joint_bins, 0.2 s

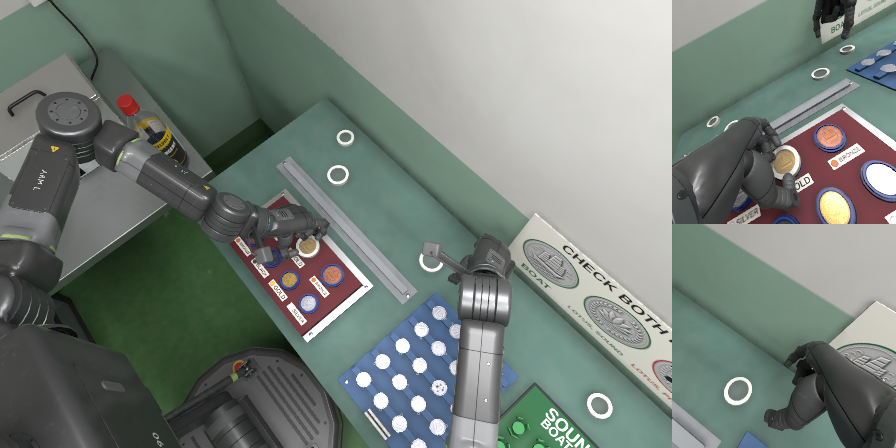R joints 72 29 -68 72 60 -56 37, 644 -113 82, -4 24 -97, 99 16 0, 48, tips 15 4 124, 15 90 124, 6 43 74, -10 40 66, -21 39 59. L joints 86 53 -110 121 33 -48 92, 440 139 25, -3 -25 -97, -100 10 0, 27, tips 16 -17 107, 16 -75 108, 6 -44 74, -10 -40 66, -21 -39 60. Torso joints 279. Base. Camera 337 -203 911, 19 35 -92, 76 -64 -9

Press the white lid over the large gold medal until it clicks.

128 128 128 128 128 128 128 126 128 128 128 128 128 128 128 128 128 128 128 128 128 128 128 128 128 128 128 128 128 128 62 128 128 129 128 128 128 128 128 128 128 128 128 128 128 128 128 128 128 128
